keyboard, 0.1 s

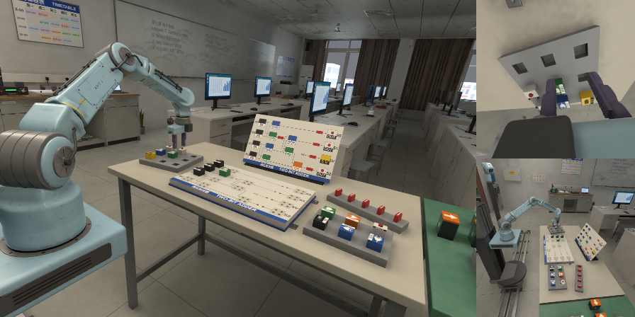R -227 309 1107, 0 100 -1, -47 -1 -88, 46. Base. Camera 415, 2 31 95, 100 -7 0

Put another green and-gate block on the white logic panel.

> a12 f3 w16 q1
